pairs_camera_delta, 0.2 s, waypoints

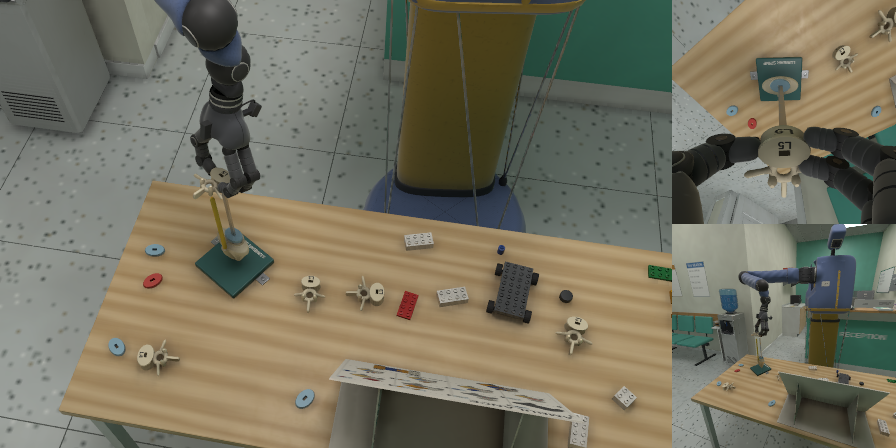R -226 -84 1411, -15 74 66, 68 56 -47, 38, tips 0 -34 159, 15 28 160, -15 26 159. Base. Camera 1415, -1 -56 -83

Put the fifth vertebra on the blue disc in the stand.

position x=+0 y=+4 z=+4 rotation rx=-0.1 ry=+0.0 rz=+0.0 grip=-15 thumb thumb_x=+0 thumb_y=+7 thumb_z=-2 index index_x=+0 index_y=-9 index_z=-3 middle middle_x=+0 middle_y=-4 middle_z=-1 | base forward=+0 left=+0 turn_left=+0.0
